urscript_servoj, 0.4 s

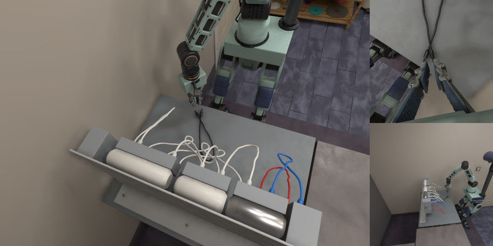R joints -10 27 -36 128 30 33 79, 383 -134 126, 2 1 -100, 79 -62 1, 13. Torso joints 356. Base. Camera 858 149 948, -38 -30 -87, -40 90 -14
servoj([-0.1810, 0.4649, -0.6327, 2.2270, 0.5320, 0.5822, 1.3825])
rq_move(231)
set_torso([0.356])
set_base([0.000, 0.000, 0.0000])

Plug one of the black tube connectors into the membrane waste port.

servoj([-0.0075, 0.6072, -0.5036, 2.2361, 0.6897, 0.4521, 1.2490])
set_base([0.000, 0.000, -0.0001])
